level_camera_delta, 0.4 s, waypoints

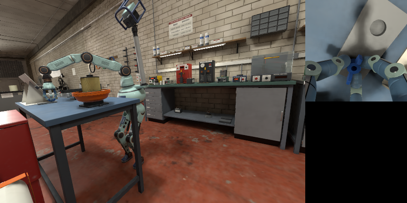R -907 118 1074, -1 100 -1, -70 0 71, 17, tips 0 -18 147, 11 7 148, -16 10 147. Base. Camera 1008, -1 18 98, 100 7 0

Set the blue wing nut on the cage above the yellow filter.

R532453484500488500483t500506498i496498498m507495497 B500500500
